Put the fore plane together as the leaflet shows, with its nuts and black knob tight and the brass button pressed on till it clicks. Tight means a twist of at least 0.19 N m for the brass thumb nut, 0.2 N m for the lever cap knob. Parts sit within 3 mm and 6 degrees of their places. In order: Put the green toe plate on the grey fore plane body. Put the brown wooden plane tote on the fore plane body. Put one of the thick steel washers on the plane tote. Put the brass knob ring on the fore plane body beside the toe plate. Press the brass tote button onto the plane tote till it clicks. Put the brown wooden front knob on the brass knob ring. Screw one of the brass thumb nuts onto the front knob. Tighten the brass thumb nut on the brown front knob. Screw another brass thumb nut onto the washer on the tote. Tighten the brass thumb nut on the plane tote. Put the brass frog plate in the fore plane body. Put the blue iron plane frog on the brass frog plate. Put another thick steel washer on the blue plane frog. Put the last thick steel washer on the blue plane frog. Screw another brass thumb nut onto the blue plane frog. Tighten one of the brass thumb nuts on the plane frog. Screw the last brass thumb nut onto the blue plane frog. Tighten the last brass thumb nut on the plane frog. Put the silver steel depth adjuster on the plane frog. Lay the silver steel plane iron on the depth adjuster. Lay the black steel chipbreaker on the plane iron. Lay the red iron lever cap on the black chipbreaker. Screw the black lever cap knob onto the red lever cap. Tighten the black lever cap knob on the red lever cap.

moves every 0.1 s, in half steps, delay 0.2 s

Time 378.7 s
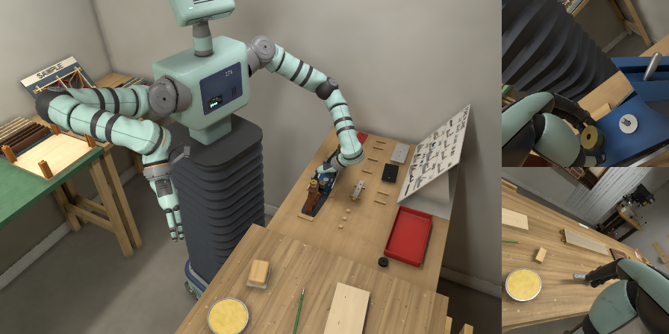C539 R449664404501600500528500404081t513490603i518589604m503590605e374612458 L563758537500600499598500478031t512482604i520438605m506439605e569679590

L499498502500498500500
L499498502500472500500i500501500
L499498502500430500500m500501500
L499498504500402500500e503496578
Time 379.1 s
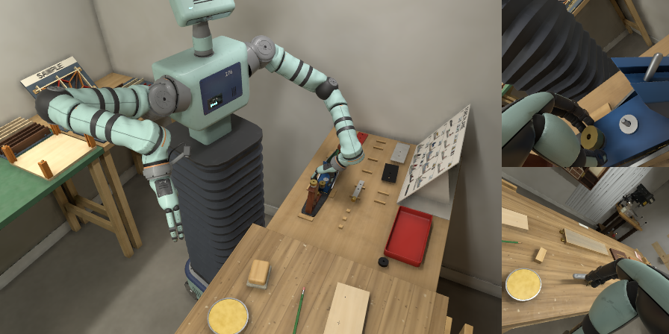C539 R449664404501600500528500404081t513490603i518589604m503590605e374612458 L563758537500600500599500487032t512483604i520438605m506438605e569679592

L501496504498394501500
L501496504498394501500
L499498502498394499500
L499498502498396499500
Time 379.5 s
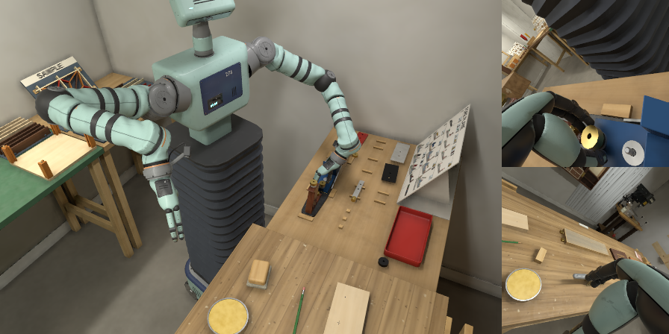C539 R449663404501600500528500404081t513490603i518589604m503590605e374612458 L563758537501600501580499560031t512483604i520439605m506439605e569678609

L499498502498406499500
L494498500498412501500e473516551
L490496497495408503500e425576568
L496496499496398499500e387612562
